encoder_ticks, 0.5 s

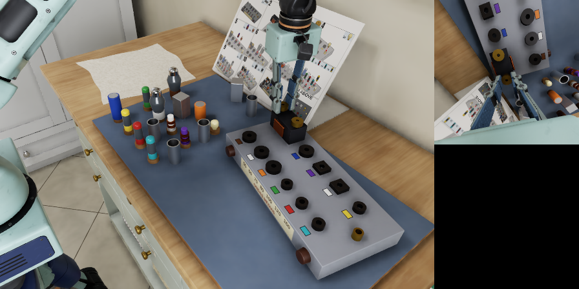R joints -16 51 -40 68 32 71 81, 642 -58 134, 0 0 -100, -97 25 0, 24. Torso joints 416. Base. Camera 117 -523 600, 44 61 -66, 81 -59 0
1866,2627,1590,2825,2413,2859,2968,24,416,0,0,2048

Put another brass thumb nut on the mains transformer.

1808,2675,1457,2825,2525,2900,3619,0,415,0,0,2048
